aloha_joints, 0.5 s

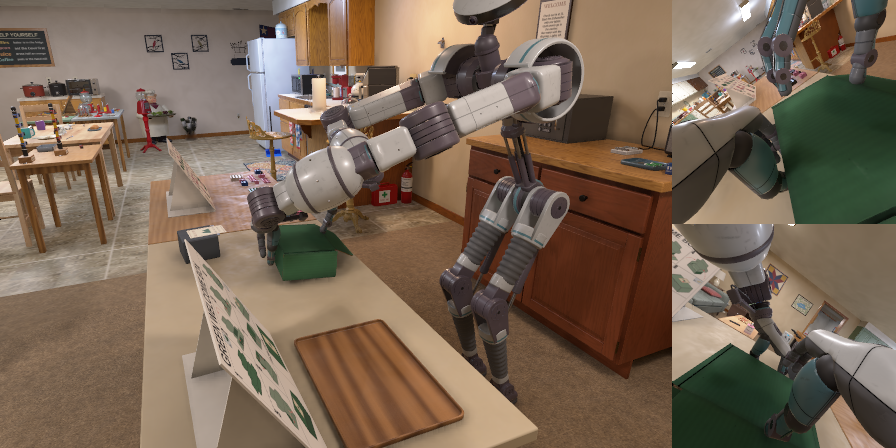R joints 91 32 -97 113 0 -85 99, 735 -3 128, 47 -3 -88, 88 -8 47, 94, tips 21 2 154, 30 116 154, 6 116 154. L joints 104 16 -114 43 -23 57 84, 867 10 46, 0 -17 -99, 8 98 -17, 24, tips 21 -35 153, 30 -80 154, 6 -80 154. Torso joints 476. Base. Camera 1126 1207 586, -35 -87 -35, -93 38 -2
[1.809, 0.271, -1.993, 0.752, -0.404, 0.997, 1.469, 0.20, 0.021, -0.035, 0.153, 0.030, -0.080, 0.154, 0.006, -0.080, 0.154, 1.594, 0.560, -1.694, 1.976, -0.005, -1.490, 1.721, 0.79, 0.021, 0.002, 0.154, 0.030, 0.116, 0.154, 0.006, 0.116, 0.154, 0.476, 0.000, 0.000, 0.000]

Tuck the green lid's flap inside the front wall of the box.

[1.807, 0.256, -1.987, 0.711, -0.402, 1.019, 1.469, 0.20, 0.021, -0.035, 0.153, 0.030, -0.079, 0.155, 0.006, -0.080, 0.154, 1.617, 0.562, -1.652, 1.958, 0.245, -1.449, 1.643, 0.87, 0.021, -0.004, 0.154, 0.030, 0.120, 0.154, 0.006, 0.120, 0.154, 0.475, 0.000, 0.000, 0.000]
